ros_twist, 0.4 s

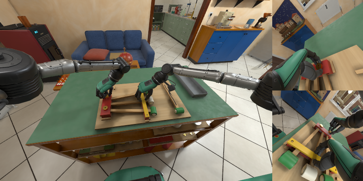R 491 -114 55, 0 6 -100, -1 100 6, 18, tips 15 30 124, 24 63 125, 7 64 125, -10 43 56, -22 42 51. L 534 106 73, -1 4 -100, 22 -98 -4, 19, tips 16 -29 124, 24 -63 125, 6 -64 125, -10 -43 56, -22 -42 51. Base. Head -8 37. Camera 146 -12 484, 70 -11 -71, -14 -99 2

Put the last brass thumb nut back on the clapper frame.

right_twist: {linear: {x: 0.000, y: 0.000, z: 0.000}, angular: {x: 0.00, y: 0.00, z: 0.00}}
right_gripper: {position: 0.003}
right_thumb: {thumb_x: 0.000, thumb_y: 0.000, thumb_z: 0.000}
right_index: {index_x: 0.000, index_y: 0.000, index_z: 0.000}
right_middle: {middle_x: 0.000, middle_y: 0.000, middle_z: 0.000}
right_ring: {ring_x: 0.000, ring_y: 0.000, ring_z: 0.000}
right_little: {little_x: 0.000, little_y: 0.000, little_z: 0.000}
left_twist: {linear: {x: -0.001, y: 0.000, z: -0.011}, angular: {x: 0.00, y: 0.00, z: 0.00}}
left_gripper: {position: 0.019}
left_thumb: {thumb_x: -0.003, thumb_y: 0.029, thumb_z: 0.007}
left_index: {index_x: 0.004, index_y: -0.014, index_z: 0.003}
left_middle: {middle_x: 0.001, middle_y: -0.018, middle_z: 0.006}
left_ring: {ring_x: 0.000, ring_y: 0.000, ring_z: 0.000}
left_little: {little_x: 0.000, little_y: 0.000, little_z: 0.000}
cmd_vel: {linear: {x: 0.000, y: 0.000}, angular: {z: 0.000}}
head: {pan: 0.00, tilt: 0.00}
